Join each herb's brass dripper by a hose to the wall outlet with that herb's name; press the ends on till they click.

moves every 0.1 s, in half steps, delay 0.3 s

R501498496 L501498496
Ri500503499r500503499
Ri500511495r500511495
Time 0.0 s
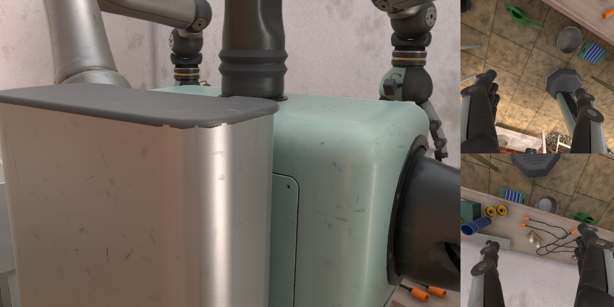C513 R578540463501600500418501558126t500425645i523574647m500574647r477574647e581464385 L472552518500600500582500443126t500576645i523426647m500426647r477426647e426469457

Ri500517491r500517491
Ri500521487r500521487
Ri500517489r500517489
Ri500511492r500511492
Ri500507494r500507494
hold
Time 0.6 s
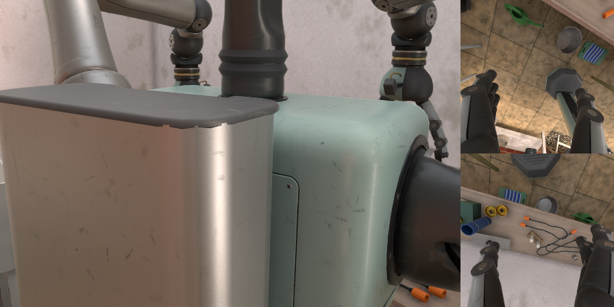C513 R579540463501600500418501558126t500425645i523593637m500574647r477593637e581464385 L472552518500600500582500443126t500576645i523426647m500426647r477426647e426469457

hold
Li500498499r500498499
Li500490495r500490495
Li500486493r500486493
Li500480489r500480489
Li500485491r500485491
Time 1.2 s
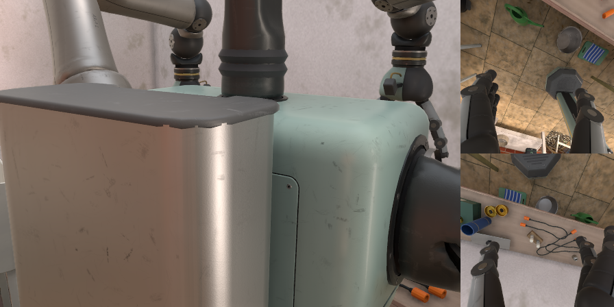C513 R579540463501600500418501558126t500424645i523602629m500574647r477602629e581464385 L472552518500600500582500443126t500576645i523426646m500426647r477426646e426469457

Li500487491r500487491
Li500491493r500491493
hold
hold
B501503499
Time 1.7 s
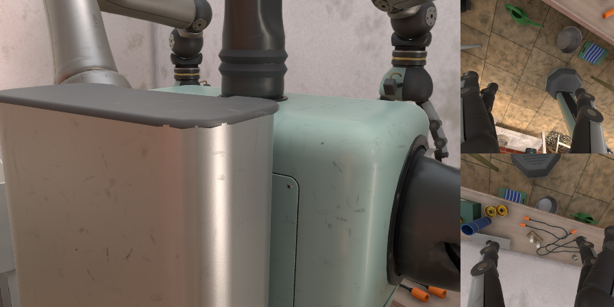C513 R579540463501600500418501558126t500424645i523602629m500574647r477602629e581464385 L472552518500600500582500443126t500576645i523403634m500426647r477403634e426469457

B505510496
R498500499 B509519492
L496502505 B514528488
B518537485
B522545482
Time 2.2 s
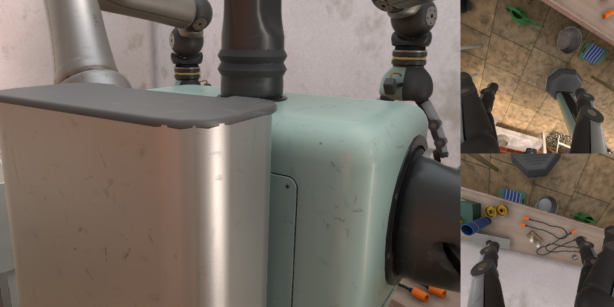C513 R579540464500600500419500558126t500424645i523602629m500574647r477602629e580464387 L472551519500600501582500443126t500576645i523398630m500426647r477398630e426469459

B525550479
B527553478
B528557477
B530560475
B529558475
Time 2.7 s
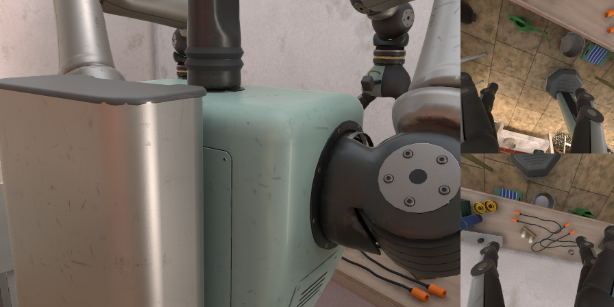C513 R574540480501600500422501563126t500424645i523602629m500574647r477602629e571465403 L471552542500600500578500438126t500576645i523398630m500426647r477398630e422469484

B529557476
B527554478
B524549480
B522544481
B518536484
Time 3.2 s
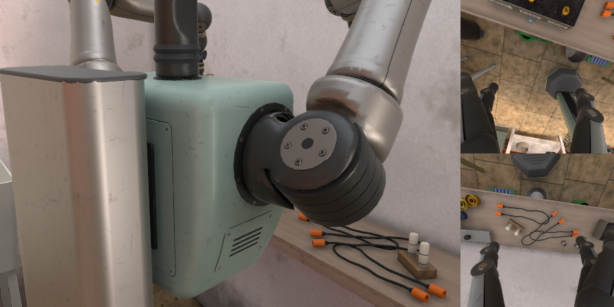C513 R569540504501600499429501570126t500424645i523602629m500574647r477602629e559465427 L472552575500600500572500431126t500576645i523398630m500426647r477398630e418469522

B514529488
B509520492
B505511496
hold
hold
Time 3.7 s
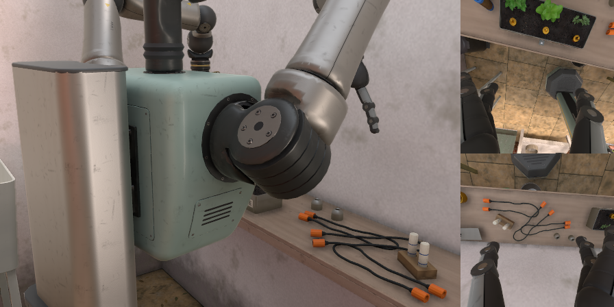C513 R567540522501600499433501575126t500424645i523602629m500574647r477602629e552464444 L475552599500600500567500426126t500576645i523398630m500426647r477398630e417468549

hold
hold
hold
hold
hold
